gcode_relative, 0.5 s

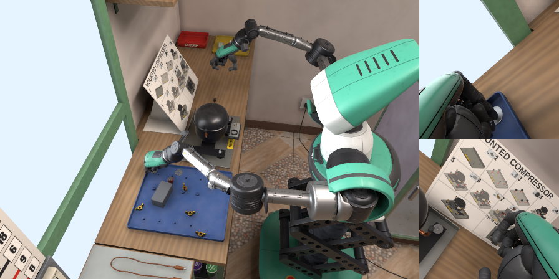R 494 -433 1037, -1 1 -100, 100 0 -1, 25, tips 16 19 107, 17 74 108, 6 44 74, -10 40 66, -22 39 59. L 725 -21 818, 15 -2 -99, -98 13 -15, 0, tips 21 -44 80, 17 -49 125, 6 -43 74, -10 -40 66, -22 -39 60. Base. Camera 393 747 1848, 9 -68 -73, -99 -14 0

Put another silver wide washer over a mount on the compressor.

T2 G91 G1 X-35.0 Y-0.8 Z-0.3
